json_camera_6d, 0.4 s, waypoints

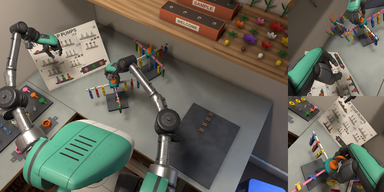R -160 -83 1256, 0 58 81, -77 -52 37, 35, tips 15 21 124, 22 72 125, 4 71 125, -13 72 122, -27 74 109. L -459 -215 1245, 1 58 82, -91 35 -23, 9, tips 15 -30 124, 15 -65 126, 7 -43 74, -10 -41 66, -22 -39 60. Base. Camera 1181, 0 -58 -82
{"right": {"position": [-0.160, -0.083, 1.256], "rotation": [-0.641, 0.626, -0.445, -0.768, -0.521, 0.373], "gripper": 0.035, "thumb": [0.015, 0.021, 0.124], "index": [0.022, 0.072, 0.125], "middle": [0.004, 0.071, 0.125], "ring": [-0.013, 0.072, 0.122], "little": [-0.027, 0.074, 0.109]}, "left": {"position": [-0.459, -0.215, 1.245], "rotation": [0.418, 0.740, -0.528, -0.909, 0.346, -0.234], "gripper": 0.009, "thumb": [0.015, -0.030, 0.124], "index": [0.015, -0.065, 0.126], "middle": [0.007, -0.043, 0.074], "ring": [-0.010, -0.041, 0.066], "little": [-0.022, -0.039, 0.060]}, "base": [0.000, 0.000, 0.000]}

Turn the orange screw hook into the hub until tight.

{"right": {"position": [-0.161, -0.084, 1.257], "rotation": [-0.537, 0.687, -0.489, -0.843, -0.438, 0.312], "gripper": 0.036, "thumb": [0.015, 0.022, 0.124], "index": [0.022, 0.073, 0.125], "middle": [0.004, 0.072, 0.125], "ring": [-0.013, 0.072, 0.122], "little": [-0.027, 0.074, 0.109]}, "left": {"position": [-0.459, -0.214, 1.244], "rotation": [0.409, 0.743, -0.530, -0.912, 0.341, -0.227], "gripper": 0.009, "thumb": [0.016, -0.030, 0.124], "index": [0.015, -0.064, 0.126], "middle": [0.006, -0.043, 0.074], "ring": [-0.010, -0.041, 0.065], "little": [-0.021, -0.039, 0.059]}, "base": [0.000, 0.000, 0.000]}
